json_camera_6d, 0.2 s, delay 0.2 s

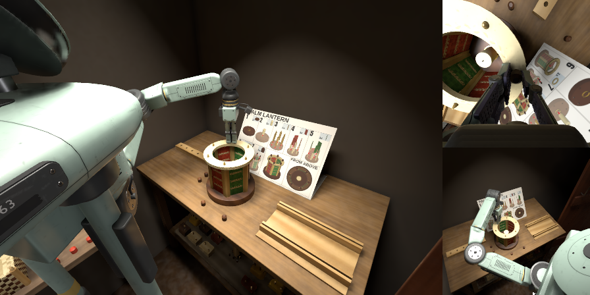R 46 -43 867, 7 85 52, 21 -52 83, 18. Base. Camera 631, -7 -85 -52
{"arm": {"position": [0.046, -0.043, 0.867], "rotation": [-0.976, -0.052, 0.210, 0.206, -0.519, 0.830], "gripper": 0.018}, "base": [0.000, 0.000, 0.000]}

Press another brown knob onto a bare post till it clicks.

{"arm": {"position": [0.046, -0.043, 0.867], "rotation": [-0.977, -0.052, 0.209, 0.205, -0.518, 0.831], "gripper": 0.030}, "base": [0.000, 0.000, 0.000]}
